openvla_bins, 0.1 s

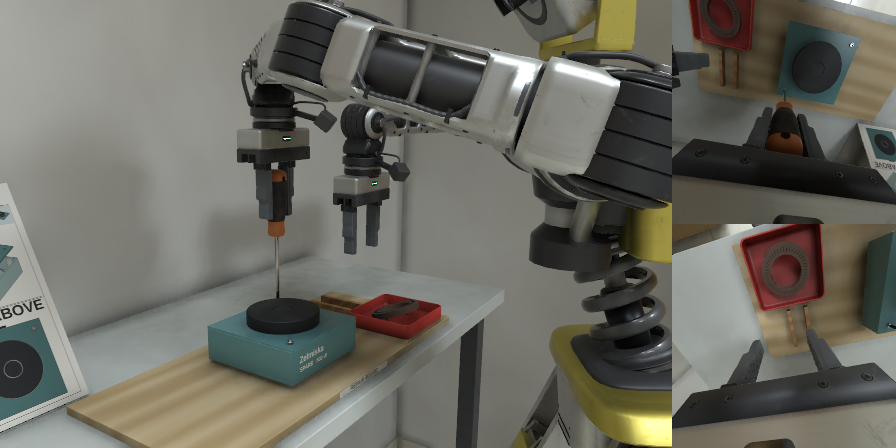R 44 33 1045, -1 98 20, -56 16 -81, 60. L -91 -23 906, 0 98 19, -59 15 -79, 33. Base. Camera 368, 0 -98 -19

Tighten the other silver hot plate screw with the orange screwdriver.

128 128 128 128 128 128 140 128 128 128 127 172 137 53 128 128 128
